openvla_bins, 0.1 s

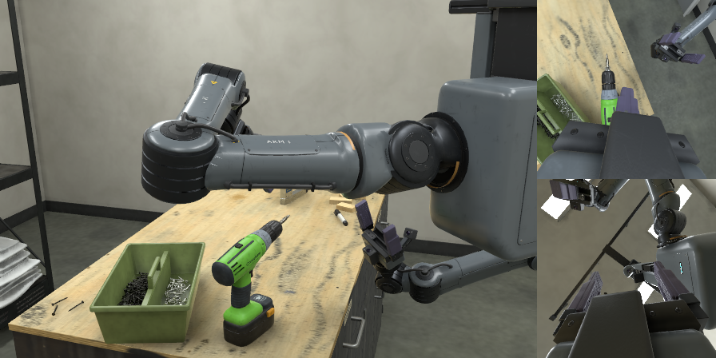R 235 88 1190, -32 -72 -62, 43 47 -77, 94. L 1 12 1171, 45 64 62, 68 21 -71, 0. Base. Camera 712, -1 -96 -29

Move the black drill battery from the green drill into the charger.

128 128 128 128 128 128 255 125 130 127 128 125 127 1 128 128 128
